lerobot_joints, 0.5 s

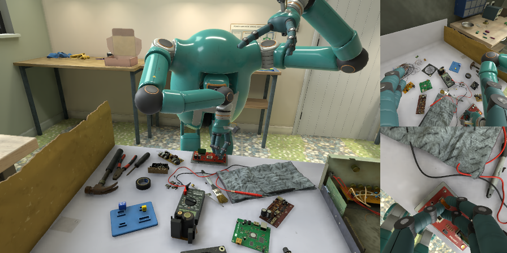R joints 92 32 -85 127 -124 95 -9, 321 -15 38, 20 -3 -98, 56 -82 14, 0, tips 0 -7 143, 12 11 147, -12 1 143. L joints 97 63 -20 127 -94 80 -59, 458 44 468, 50 -66 -56, -81 -58 -3, 126, tips 0 75 145, 12 -74 147, -12 -74 147. Torso joints 400. Base. Camera 1112 -247 525, -90 12 -41, 12 99 2
{"right_j1.pos": 91.7, "right_j2.pos": 32.1, "right_j3.pos": -85.0, "right_j4.pos": 127.4, "right_j5.pos": -123.7, "right_j6.pos": 94.5, "right_j7.pos": -9.0, "right_grip.pos": 0, "right_thumb_x.pos": 0.0, "right_thumb_y.pos": -7.0, "right_thumb_z.pos": 143.2, "right_index_x.pos": 11.5, "right_index_y.pos": 10.8, "right_index_z.pos": 146.7, "right_middle_x.pos": -11.5, "right_middle_y.pos": 1.0, "right_middle_z.pos": 143.4, "left_j1.pos": 96.9, "left_j2.pos": 62.7, "left_j3.pos": -20.4, "left_j4.pos": 126.9, "left_j5.pos": -94.0, "left_j6.pos": 80.4, "left_j7.pos": -58.6, "left_grip.pos": 100, "left_thumb_x.pos": 0.0, "left_thumb_y.pos": 75.1, "left_thumb_z.pos": 145.4, "left_index_x.pos": 11.5, "left_index_y.pos": -74.1, "left_index_z.pos": 146.5, "left_middle_x.pos": -11.5, "left_middle_y.pos": -74.1, "left_middle_z.pos": 146.5, "t1.pos": 400.5, "forward.pos": 0.0, "left.pos": 0.0, "turn_left.pos": 0.0}

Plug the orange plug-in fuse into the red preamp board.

{"right_j1.pos": 91.7, "right_j2.pos": 32.1, "right_j3.pos": -85.0, "right_j4.pos": 127.4, "right_j5.pos": -123.7, "right_j6.pos": 94.5, "right_j7.pos": -9.0, "right_grip.pos": 10, "right_thumb_x.pos": 0.0, "right_thumb_y.pos": -14.0, "right_thumb_z.pos": 145.0, "right_index_x.pos": 11.5, "right_index_y.pos": 14.2, "right_index_z.pos": 145.6, "right_middle_x.pos": -11.5, "right_middle_y.pos": 17.5, "right_middle_z.pos": 147.2, "left_j1.pos": 96.9, "left_j2.pos": 62.7, "left_j3.pos": -20.4, "left_j4.pos": 126.9, "left_j5.pos": -94.0, "left_j6.pos": 80.3, "left_j7.pos": -58.6, "left_grip.pos": 100, "left_thumb_x.pos": 0.0, "left_thumb_y.pos": 75.2, "left_thumb_z.pos": 145.4, "left_index_x.pos": 11.5, "left_index_y.pos": -74.1, "left_index_z.pos": 146.5, "left_middle_x.pos": -11.5, "left_middle_y.pos": -74.1, "left_middle_z.pos": 146.5, "t1.pos": 400.5, "forward.pos": 0.1, "left.pos": 0.0, "turn_left.pos": 0.0}
